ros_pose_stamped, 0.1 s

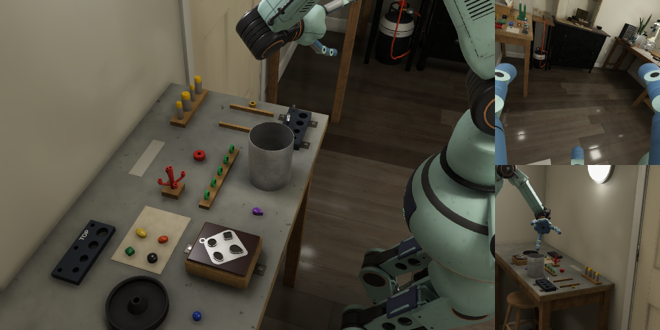R 326 -189 307, -37 -90 -21, -89 41 -20, 142, tips 0 -82 147, 71 41 147, -71 41 147. Base. Camera 194 798 783, 22 -68 -69, -95 -32 1
pose: {position: {x: 0.3262, y: -0.1886, z: 0.3075}, orientation: {x: 0.364, y: -0.689, z: 0.402, w: 0.482}}
gripper: {position: 0.1421}
thumb: {thumb_x: 0.0000, thumb_y: -0.0818, thumb_z: 0.1467}
index: {index_x: 0.0707, index_y: 0.0407, index_z: 0.1467}
middle: {middle_x: -0.0707, middle_y: 0.0407, middle_z: 0.1467}
base: {forward: 0.0000, left: 0.0000, turn_left: 0.000}

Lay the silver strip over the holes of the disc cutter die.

pose: {position: {x: 0.3260, y: -0.1889, z: 0.3075}, orientation: {x: 0.363, y: -0.689, z: 0.402, w: 0.482}}
base: {forward: 0.0389, left: 0.0301, turn_left: 0.000}
